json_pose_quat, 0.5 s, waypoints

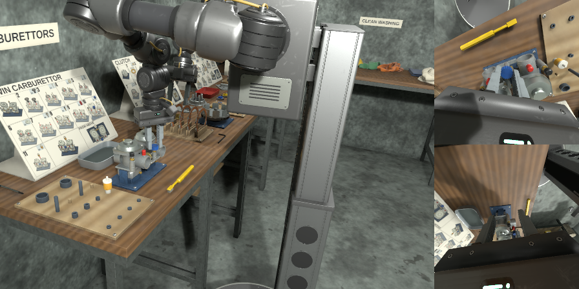R 378 -203 1049, 0 34 -94, -100 0 0, 48. L 376 25 973, 0 0 -100, 69 73 0, 24. Base. Camera -11 989 1428, 18 -90 -40, -97 -22 6
{"right": {"position": [0.378, -0.203, 1.049], "rotation": [0.123, -0.695, 0.698, 0.122], "gripper": 0.048}, "left": {"position": [0.376, 0.025, 0.973], "rotation": [0.001, -0.369, -0.929, 0.002], "gripper": 0.024}, "base": [0.000, 0.000, 0.000]}

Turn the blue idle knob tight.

{"left": {"position": [0.376, 0.026, 0.972], "rotation": [0.001, -0.601, -0.799, 0.001], "gripper": 0.000}}
